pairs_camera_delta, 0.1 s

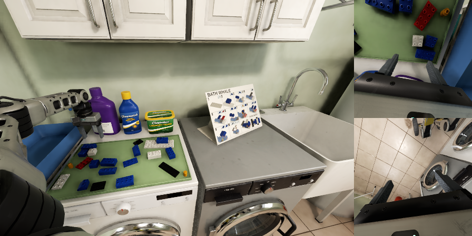R 377 249 56, 0 88 48, -81 -28 52, 110. L -427 90 656, 1 88 48, -100 2 -3, 74. Base. Head 36 29. Camera 1333, 0 -88 -48

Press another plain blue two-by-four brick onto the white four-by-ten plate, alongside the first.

R: position x=+0 y=+0 z=+0 | L: position x=-35 y=+14 z=+3 rotation rx=+0.0 ry=-0.4 rz=+0.3 | base forward=+0 left=+0 turn_left=+0.0 | head pan=-0.1 tilt=+0.0
